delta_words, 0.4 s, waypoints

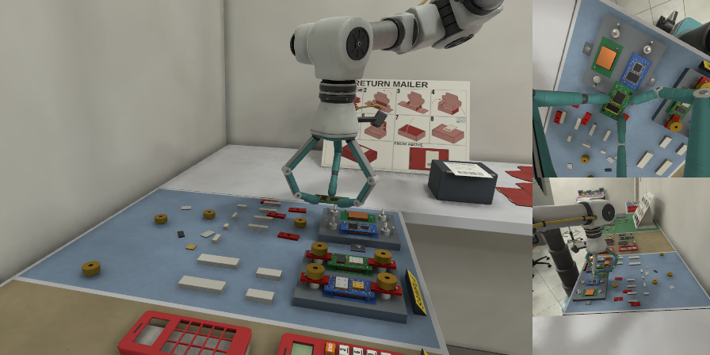R 119 254 604, 1 100 5, -30 5 -95, 40, tips 0 -28 168, 21 13 167, -23 14 167. Base. Camera 298, 0 30 95, 100 -2 0

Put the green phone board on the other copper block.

R right 63 down 26 away 38 ccw 4 tipright 1 close 4t500503499i501497500m499498500 B501501500
